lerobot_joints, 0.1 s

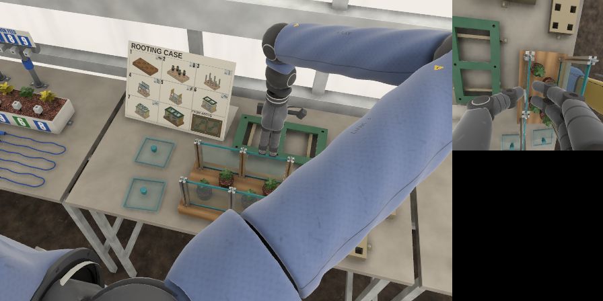R joints 104 39 -124 102 -66 10 -31, 744 -269 224, -9 1 -100, -100 -3 9, 14, tips 0 -19 176, 15 18 178, -15 18 178. Torso joints 913. Base. Camera 31 -343 1111, 59 17 -79, 27 -96 -1
{"j1.pos": 104.0, "j2.pos": 38.9, "j3.pos": -123.6, "j4.pos": 101.7, "j5.pos": -65.9, "j6.pos": 9.9, "j7.pos": -31.4, "grip.pos": 9, "thumb_x.pos": 0.0, "thumb_y.pos": -18.7, "thumb_z.pos": 176.2, "index_x.pos": 15.2, "index_y.pos": 17.6, "index_z.pos": 178.5, "middle_x.pos": -15.2, "middle_y.pos": 17.6, "middle_z.pos": 177.6, "t1.pos": 913.5, "forward.pos": 0.0, "left.pos": 0.0, "turn_left.pos": 0.0}

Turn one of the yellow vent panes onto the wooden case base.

{"j1.pos": 107.3, "j2.pos": 40.7, "j3.pos": -124.4, "j4.pos": 100.5, "j5.pos": -67.6, "j6.pos": 12.3, "j7.pos": -34.6, "grip.pos": 10, "thumb_x.pos": 0.0, "thumb_y.pos": -18.9, "thumb_z.pos": 176.2, "index_x.pos": 15.2, "index_y.pos": 17.7, "index_z.pos": 178.4, "middle_x.pos": -15.2, "middle_y.pos": 17.7, "middle_z.pos": 177.5, "t1.pos": 913.0, "forward.pos": 0.0, "left.pos": 0.0, "turn_left.pos": 0.0}
